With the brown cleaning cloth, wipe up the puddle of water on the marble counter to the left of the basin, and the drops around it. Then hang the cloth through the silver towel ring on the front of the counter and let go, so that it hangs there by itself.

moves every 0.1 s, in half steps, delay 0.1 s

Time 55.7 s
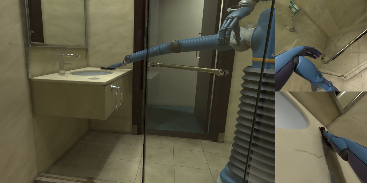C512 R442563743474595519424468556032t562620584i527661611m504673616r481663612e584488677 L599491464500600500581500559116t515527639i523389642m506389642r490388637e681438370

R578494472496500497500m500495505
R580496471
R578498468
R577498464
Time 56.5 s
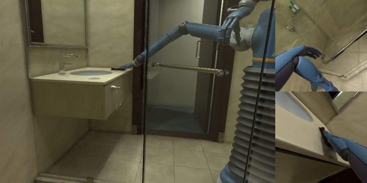C512 R472562728474595519423468556031t562620584i527660612m504672618r481663612e601448685 L599491465500600500581500559116t515527639i523389642m506389642r490388637e681438370

R538500429m500497504
R531498426i500500501m501497504
R523498425
R515498423i501499501
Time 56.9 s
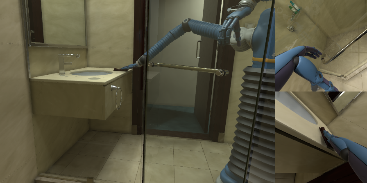C512 R479563713474595518423469556031t562620584i526661611m504673617r481663612e607442687 L599491464501600500581500559116t515527639i523389642m506389642r490388637e681438370

R507500420
R502500417
R499500419i501499501
R497500418i501499500
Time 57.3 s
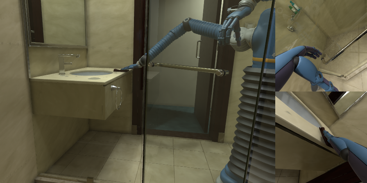C512 R480562697474595519424468556030t562620584i526659614m504672618r481663612e608441687 L599491464500600500581500559116t515527639i523389642m506389642r490388637e681438370

R497500418i501499499
R497500418i501500498
R495500420i501500497
R493500420497496495500i502501496
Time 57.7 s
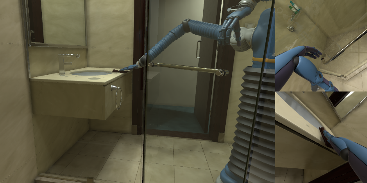C512 R479562680474595519424468556030t562620584i526659614m504672618r481663612e606443687 L599491464500600500581500559116t515527639i523389642m506389642r490388637e681438370

R493500420i502505491
R493500422498496498500i502506491m502497503
R491500419498496498500i500501498
R491498419498496498500i499498503
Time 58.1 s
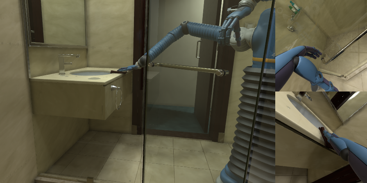C512 R478563663474595517422469555033t562620584i529664604m504673617r481663612e603448686 L599491464500600500581500559116t515527639i523389642m506389642r490388637e681438370

R489498421498494498500i499498505
R489500421498490498500i499498505m501497504
R488500423498484498500
R487500423500478498500
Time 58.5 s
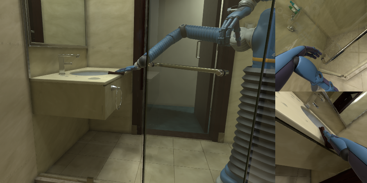C512 R475563646473595516419469550032t562620584i527662610m505673617r481663612e599455685 L599491464500600500581500559116t515527639i523389642m506389642r490388637e681438370

R485498422498476498500i500499501
R485500422498474498500m500496504
R486500425498474498500
R487500423498474498500
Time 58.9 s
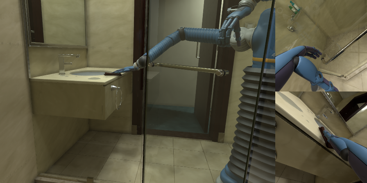C512 R472563628470595511411469534031t562620584i527661611m504673617r481663612e595462684 L599491464500600500581500559116t515527639i523389642m506389642r490388637e681438370

R488500423498474498500
R490500423498474498500
R490500423498474498500
R491500421498476498500
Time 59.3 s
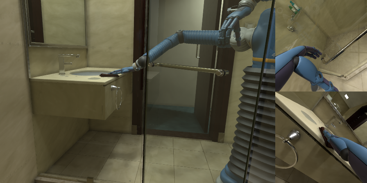C512 R469563614469595506407468519031t562620584i527661611m504672617r481663612e592467683 L599491464500600500581500559116t515527639i523389642m506389642r490388637e681438370

R488500423498478498500i500499501
R486500425498482498500
R480500424500488498500m502496504
R476502425501494496500
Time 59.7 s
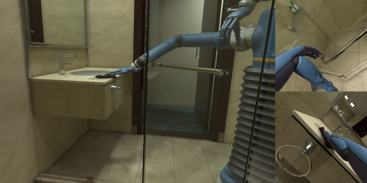C512 R466563595468595501405468505031t562620584i527661611m504672618r481663612e586479679 L599491464500600500581500559116t515527639i523389642m506389642r490388637e681438370

R472502426499494496500
R466502434
R454502450500496498500i501499501
R443502466
